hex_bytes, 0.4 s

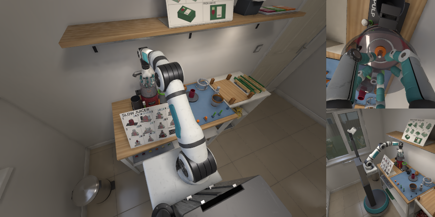R -124 596 726, 1 100 -4, 37 3 93, 44, tips 0 -28 147, 27 -8 146, 19 26 147, -18 24 147, -27 -9 146. Base. Head -20 52. Camera 856, 0 79 61, 100 0 0

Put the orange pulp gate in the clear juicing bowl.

6967DA65478384677DBD28008008008008008007E57D77ED8147EC7FD800800800800800800800800
